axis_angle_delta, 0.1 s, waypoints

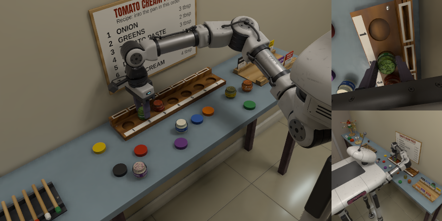R 697 260 761, -1 0 -100, 100 1 -1, 40. Base. Camera 16 618 1379, 65 -43 -63, -61 -79 -8

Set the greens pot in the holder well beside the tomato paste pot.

position: 0.0 0.0 -0.4; rotation: 0.00 0.00 -1.00 0.5; gripper: 5.0
base: 0.0 0.0 0.0
